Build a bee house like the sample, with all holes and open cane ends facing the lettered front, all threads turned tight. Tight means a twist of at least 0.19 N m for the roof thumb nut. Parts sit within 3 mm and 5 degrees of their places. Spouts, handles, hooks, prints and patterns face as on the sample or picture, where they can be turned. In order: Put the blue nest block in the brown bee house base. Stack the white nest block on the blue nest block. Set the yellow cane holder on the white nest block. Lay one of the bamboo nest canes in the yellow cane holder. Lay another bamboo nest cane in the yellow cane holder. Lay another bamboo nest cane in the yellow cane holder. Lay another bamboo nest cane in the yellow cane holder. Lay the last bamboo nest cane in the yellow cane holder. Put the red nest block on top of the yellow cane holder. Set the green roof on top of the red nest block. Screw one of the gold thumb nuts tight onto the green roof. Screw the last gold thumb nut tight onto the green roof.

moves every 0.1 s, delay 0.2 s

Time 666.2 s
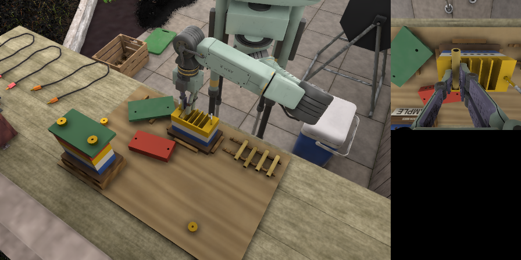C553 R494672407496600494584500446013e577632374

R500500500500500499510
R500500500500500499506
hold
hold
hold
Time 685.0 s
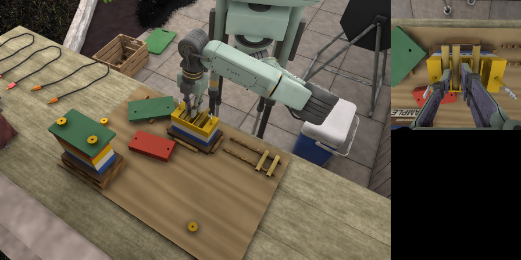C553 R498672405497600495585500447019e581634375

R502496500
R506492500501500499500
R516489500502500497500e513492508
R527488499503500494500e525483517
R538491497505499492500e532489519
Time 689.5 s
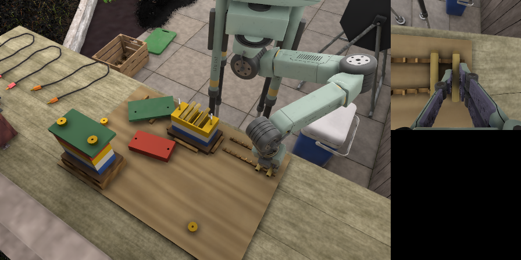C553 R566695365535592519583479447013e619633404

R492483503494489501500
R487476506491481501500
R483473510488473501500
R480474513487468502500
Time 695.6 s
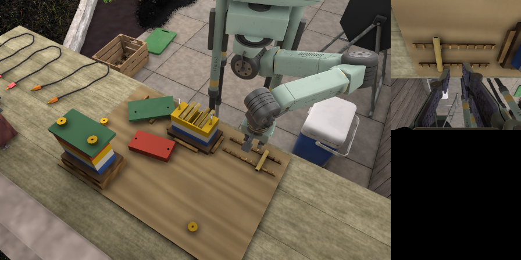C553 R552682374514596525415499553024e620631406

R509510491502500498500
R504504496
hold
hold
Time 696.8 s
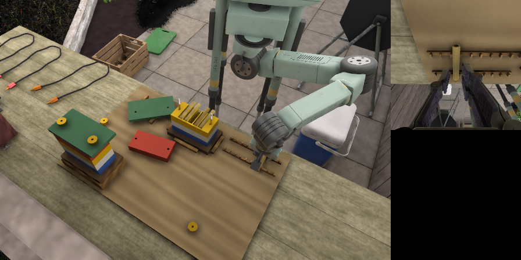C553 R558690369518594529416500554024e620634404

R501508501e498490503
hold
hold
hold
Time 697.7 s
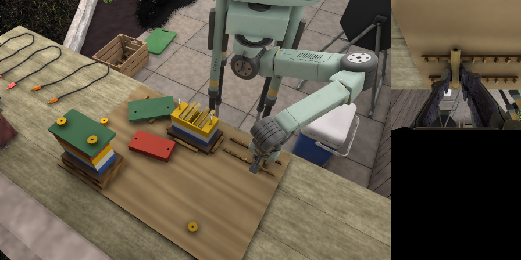C553 R558695370518594529416500554017e620632405

hold
hold
hold
hold
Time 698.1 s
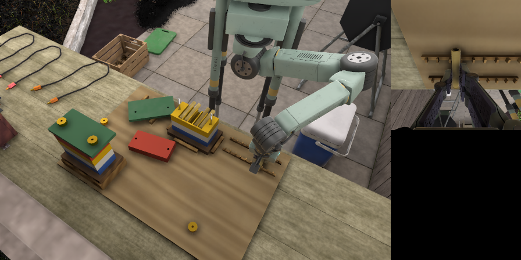C553 R558695370518594529416500554013e620632405

hold
R498496501500503501500
R496491502500507502500
R490484505501514505500
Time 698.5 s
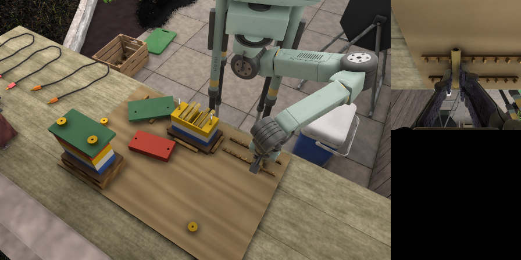C553 R558695370518594529416500554013e620632405

R484478508502522508500
R480476510503530510500
R477476513503536511500e495497495
R475478515502538512500e493491497
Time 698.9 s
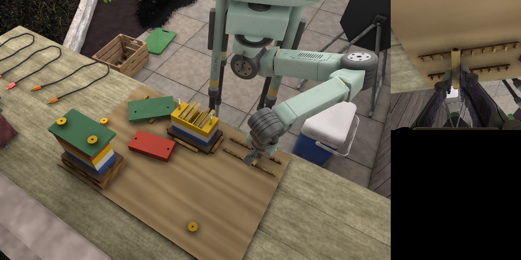C553 R554689372517595526428494569013e620632405

R474479518502538512500e494498494
R472480521502539512500
R471481523501539511500e491501489
R470482527500538510500e488491492
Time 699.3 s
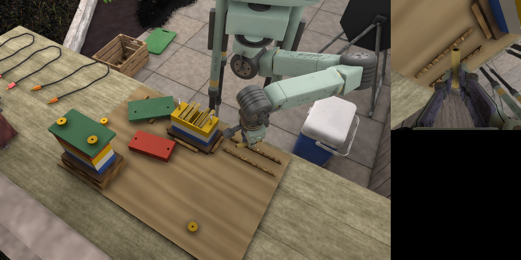C553 R544679378514597521475483595013e617630403

R468481531499539510500e486494488
R467482533498539509500
R467483534498539508500
R469486532498538507500
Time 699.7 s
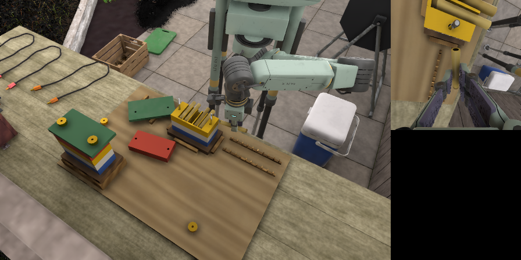C553 R532671389510599513533484593013e613629398

R471487528498539507500
R475490522498539506500e475496484
R478493517497539505500e477494488
R480495511497540504500e476501485
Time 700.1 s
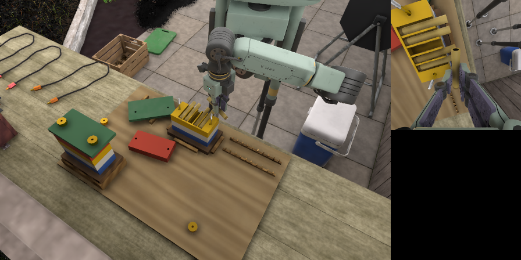C553 R519665403504600505580494560013e602631388

R482498505497541503500e481501488
R485501499497541502500e483503490
R486503496496540501500e488501493
R487506494497535501500e491503494
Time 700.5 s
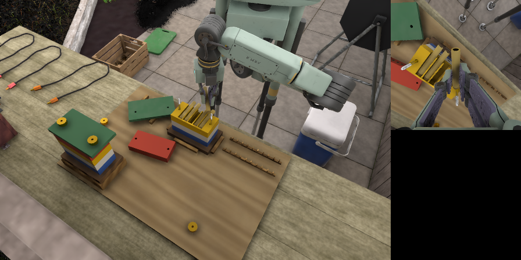C553 R510663408500600500600500506013e592629382

R488507492497530501500e496498499
R492506493498521500500e499498500
R495505495498512500500
hold
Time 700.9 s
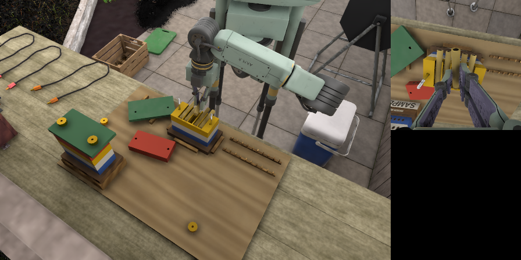C553 R505665405497600496590500456013e588630380

R499501499
R500500500500500500500
hold
hold
R500502499
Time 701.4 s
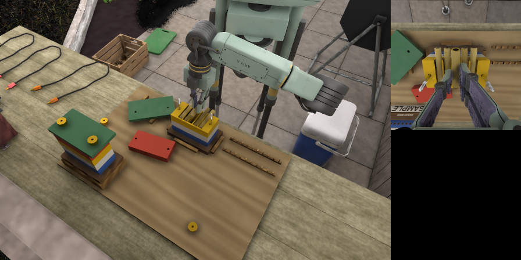C553 R503666404497600494584500446013e587630380

R500504499
R499508498
R499510498
R498510497
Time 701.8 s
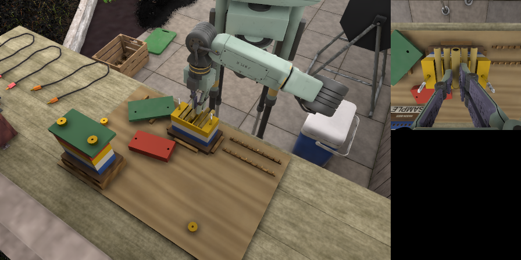C553 R503667404497600495584500446013e587631379

R498509497
R498506498
R499503499
hold
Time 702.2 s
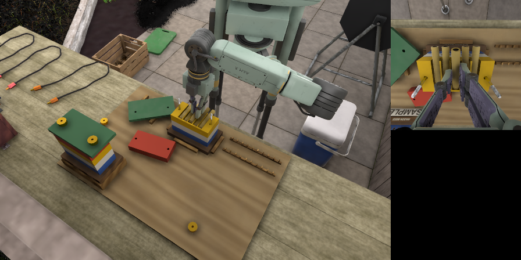C553 R502671403497600495584500446013e587633379

hold
hold
R500500499500500500510
R500500499500500500506
R500500500
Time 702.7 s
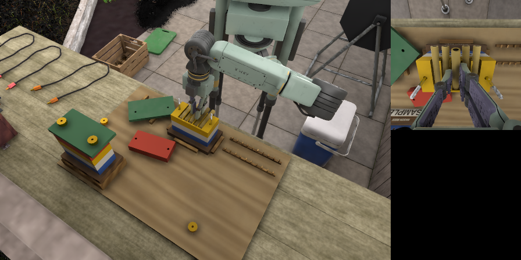C553 R502672402497600494584500446013e587633378

hold
hold
hold
hold
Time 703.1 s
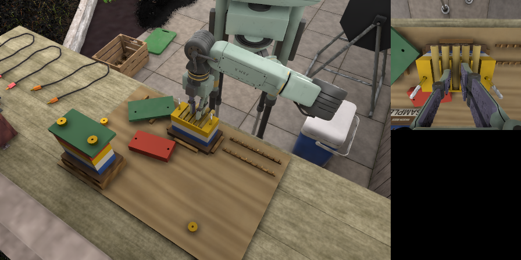C553 R502672402497600494584500446019e587633378

R499496499501498501500
R496491497501495502500
R491486493503488504500
R485485490504481506500
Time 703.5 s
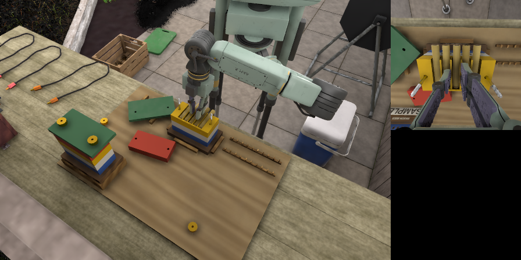C553 R502671402496600495585501448019e588633378

R479488485507473508500
R475493482508468509540
R472498480510466509540e501493503
R472503480511466509540
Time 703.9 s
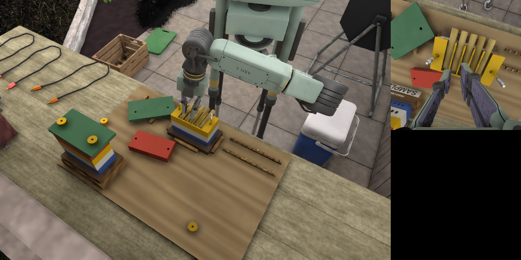C553 R495665397488599500597512477019e587630379

R470507480513465509540
R471510481514466508540
R472514485515465507540
R473518489516465506539
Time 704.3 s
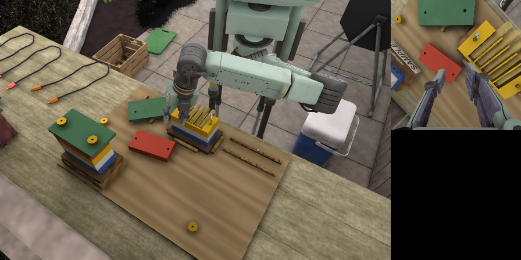C553 R483667389474596508593523529044e587629380

R474521494517466505500
R477523496517467504500
R480525498517470504500
R484524500515475503500
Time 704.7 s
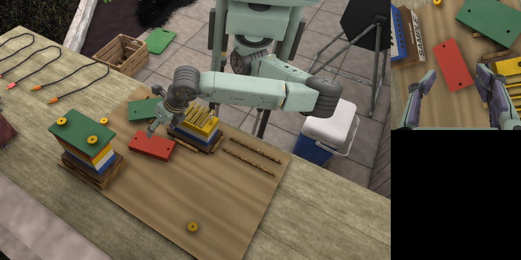C553 R471675385462591514565515574079e585631378

R489519500510484502500
R493513501506491501500
R497506501
R500502501501499500500
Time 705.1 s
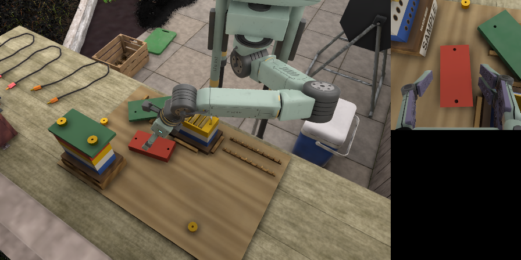C553 R465684384454587518538501592087e584634377

R500500500
R500500500
R500501500
R500503500
R500506500
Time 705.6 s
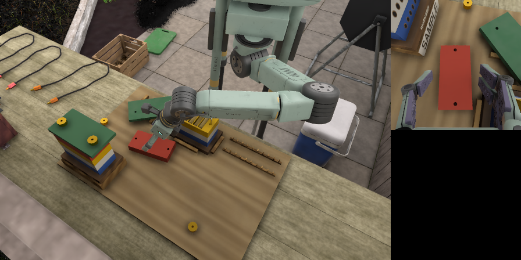C553 R465685384454587518536500593087e584634376

R500513500
R500519500
R500521499
R500519499
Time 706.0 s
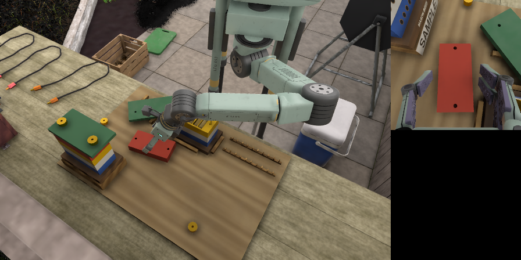C553 R465688384454587518536500593087e584635376

R500513500499499500500
R500507500
R500503500
hold
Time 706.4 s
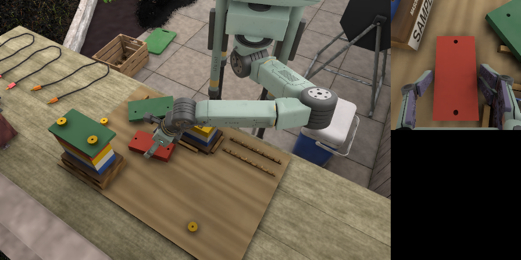C553 R465695384453587518536500593087e584638375

hold
R500500500500500500460
R500500500500500500460
R500500500500500500460
R500500500500500500460
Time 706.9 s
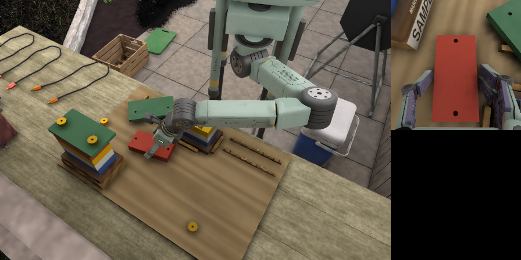C553 R465696384453587517536500593087e584638375

R500500500500500500460
R500500500500500500490
R500500500500500500490
R500500500500500500490
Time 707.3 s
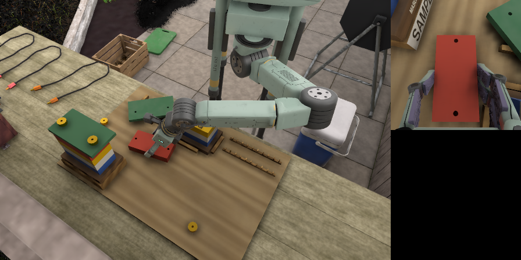C553 R465696384453587517536500593074e584638375

hold
hold
hold
hold
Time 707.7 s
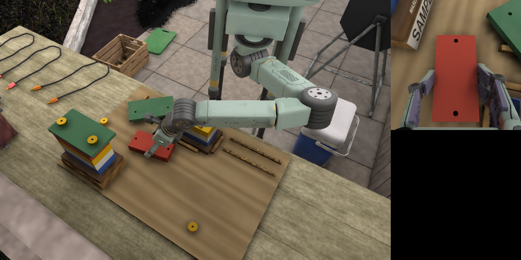C553 R465696384453587517536500593074e584638375

R501495500
R503489501500501500500
R507477502
R510465502500502500500
R515456503500502500500
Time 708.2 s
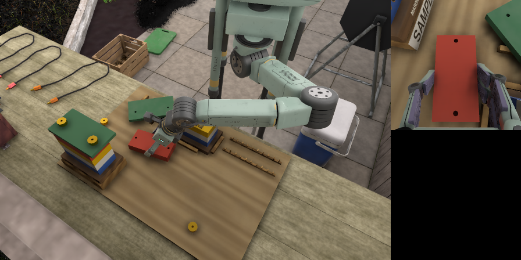C553 R465694384454587518536500593074e584638376

R519452505501503500500
R523450506500504500500
R525452507500505500500
R529454508500505500500e519490515
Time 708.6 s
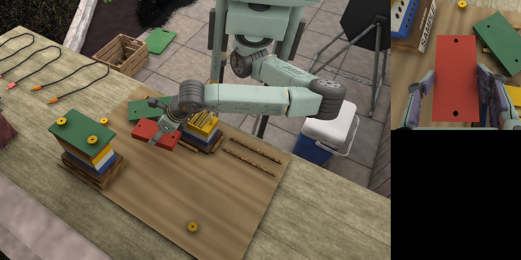C553 R471677386454587519539500592074e590633379

R532460510500506500500
R536470514500507500500
R540481518500507500500
R538493520501506500500
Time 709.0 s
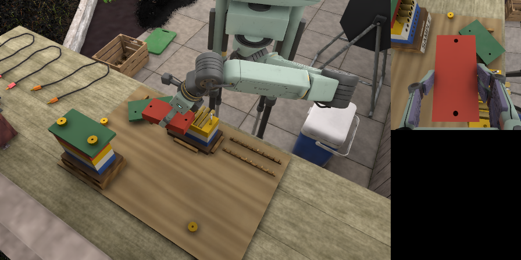C553 R483658389455587521545501589074e597629385

R534502520501505499500
R524506515
R514505508
R506503504501501500500
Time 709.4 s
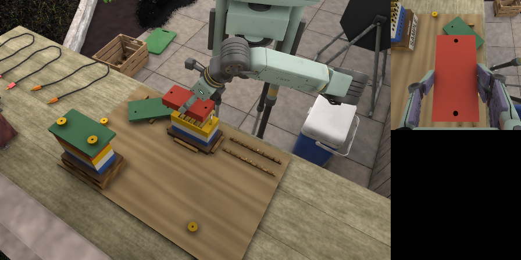C553 R499653397457587525552501585074e608634392

R501501501
hold
hold
R500500500
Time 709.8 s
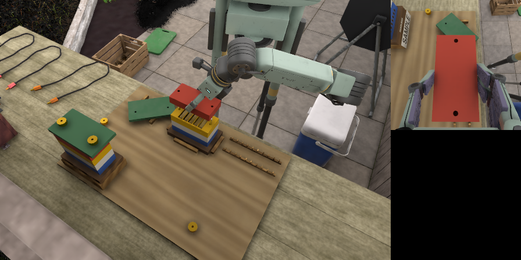C553 R502655399458587526554501584074e611636393

R500502500
R500504500
R501506500
R501509500
R500511500
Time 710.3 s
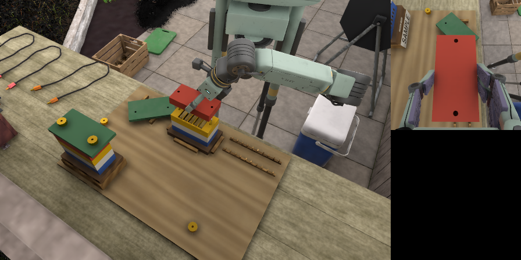C553 R502656399458587526554501584074e611637393

R500511499
R500511500
R500510500
R500508500
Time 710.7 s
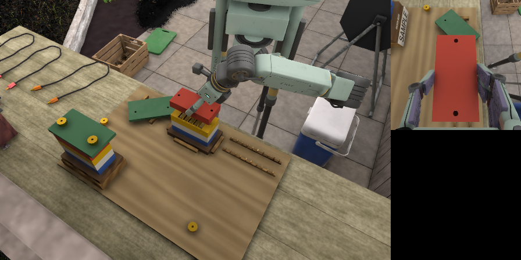C553 R502660399458587527554500584074e612639393

R500505500
R500503500
hold
hold
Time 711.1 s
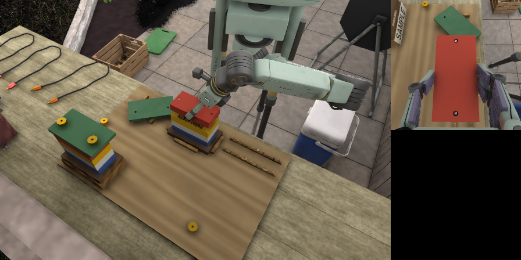C553 R502664399458587526554500584074e613641393

hold
R500502500
R500504500e502499502
R500507500
R500509500
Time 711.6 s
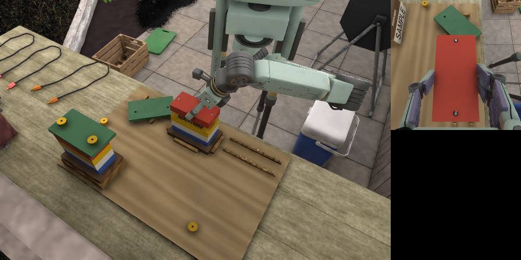C553 R502665399458587526554501584074e613641393

R500510500
R500509500
R501506500
hold
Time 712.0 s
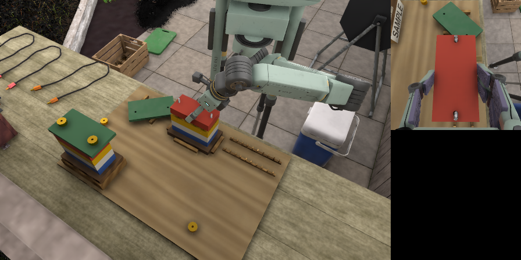C553 R502668399458587527554500584074e614642394

R500501500
hold
hold
R500500500
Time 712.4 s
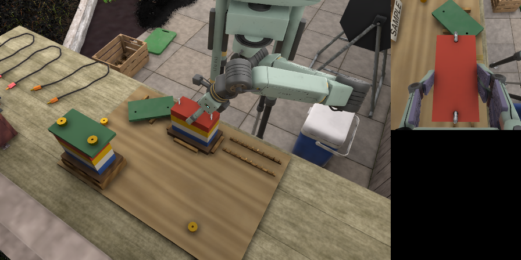C553 R502670399458587526554500584074e614643394

hold
R500500500500500500516
hold
hold
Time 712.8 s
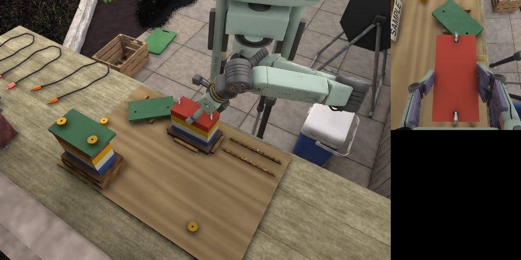C553 R502670399458587526554500584074e614643394

hold
hold
hold
R500498500
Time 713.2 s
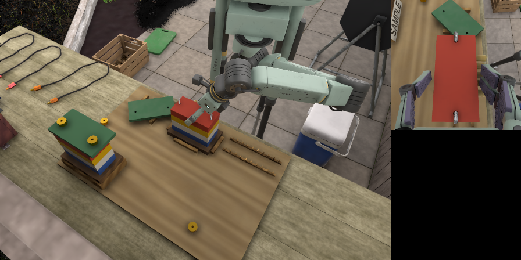C553 R502670399458587527554500584090e614643393

R500495500
R500490500
R500485500
R500485500
R500488500
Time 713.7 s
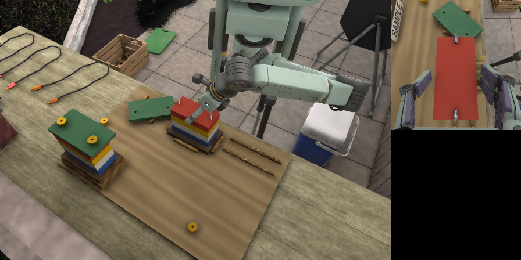C553 R502668399458587526554500584090e614642393

R500493500
hold
R500499500
hold
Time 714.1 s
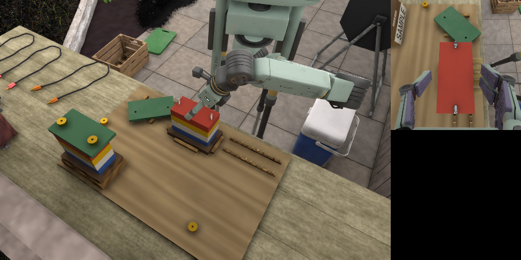C553 R502663399458587527554500584090e613640393

hold
R496500503500498500527
R489499507500496499500
R478498515500492497500
R468498522499488496500
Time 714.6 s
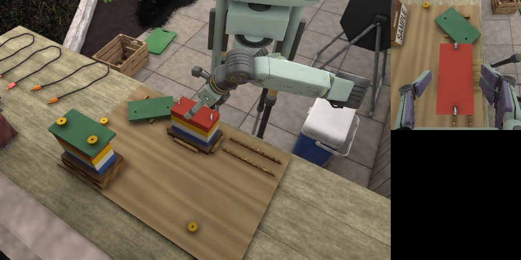C553 R501662400458587526552500585093e613639393

R461501527498484496500e468466490
R456505529498481497500e457475481
R455512530498480497500e448479477
R455519529497479498500e441480478
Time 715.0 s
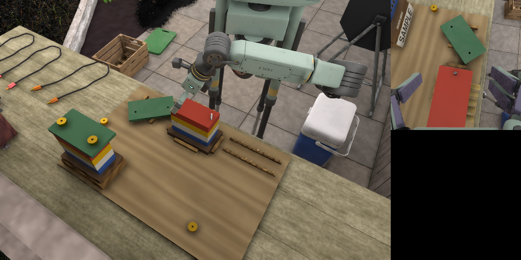C553 R488662409459590516535499594117e603626391

R458527527497478499500e438484481
R463532525499478500500e437490484
R470534522501479500500e441499485
R477533519502483501500e449507486
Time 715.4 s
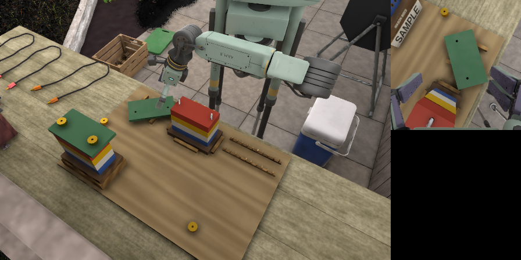C553 R469672421460592500505502600117e579618382

R485525513501488501500e463511488
R492516507501494501500e479510493
R497508502e492507496
R499502500500499501500e499503498
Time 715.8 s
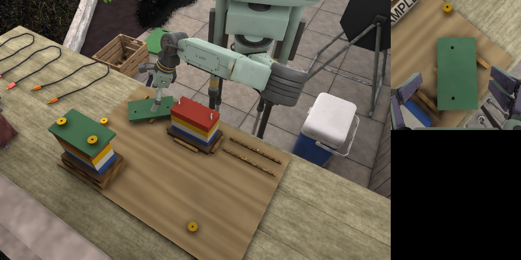C553 R461683428461592492483501599117e557618377

hold
hold
R500503500e498506497
R500507500e496512494
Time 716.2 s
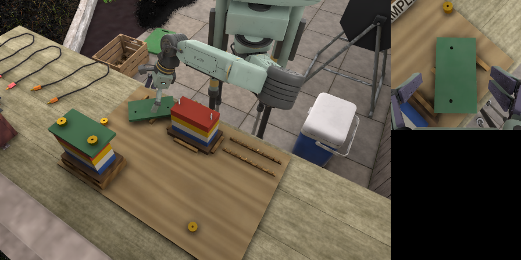C553 R460684428460591492481500598117e555620376

R500514500e492521490
R500519500e490527488
R500521500e490529488
R501519501e493521492
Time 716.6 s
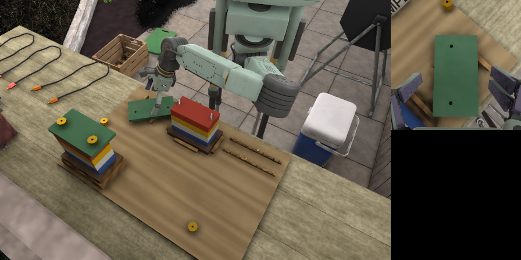C553 R460688428460591492482500598117e553625374

R501513501
R500507500
hold
R500501500
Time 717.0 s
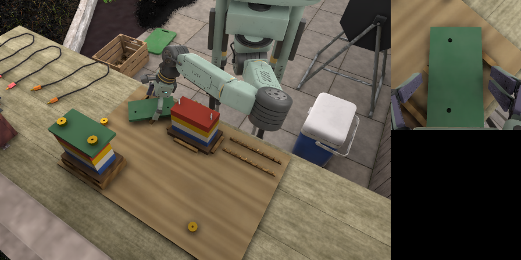C553 R460695428460591492482500598117e550634370

R500500500500500500460
R500500500500500500460
R500500500500500500460
R500500500500500500460
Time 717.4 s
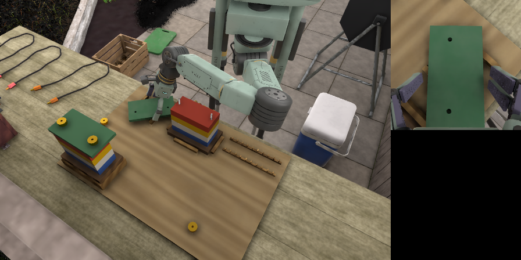C553 R460696428460591492482500598113e550634370

R500500500500500500460
R500500500500500500490
R500500500500500500490
R500500500500500500490
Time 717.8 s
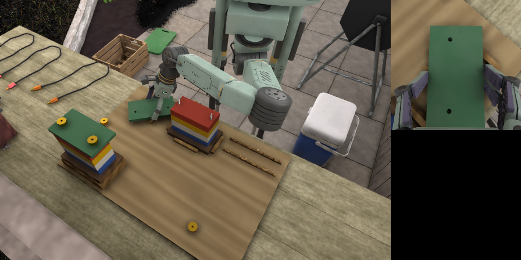C553 R460696428460591492482500598097e550634370

hold
hold
hold
hold
